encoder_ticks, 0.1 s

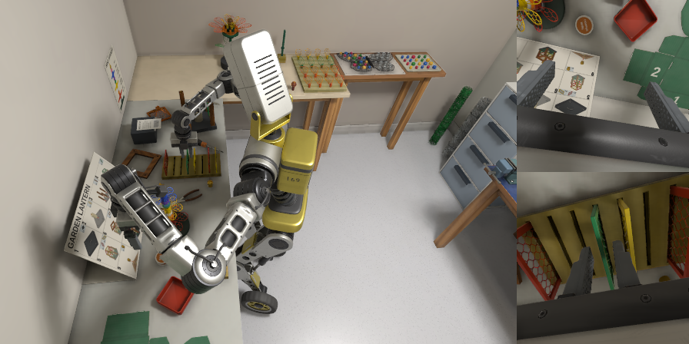R joints 82 38 -95 104 82 -82 -42, 423 -133 876, 0 0 -100, -95 -33 0, 25. L joints 144 78 -113 106 -71 115 -130, 335 396 1139, 0 0 -100, -33 94 0, 110. Torso joints 405. Base. Camera -47 785 1925, 9 -65 -76, -98 -20 5
2985,2479,971,3234,2980,1112,1572,25,3684,2938,763,3258,1244,3359,567,110,405,0,0,2048

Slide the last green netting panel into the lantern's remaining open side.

2985,2479,971,3234,2980,1112,1572,0,3684,2938,763,3258,1244,3359,567,110,405,0,0,2048
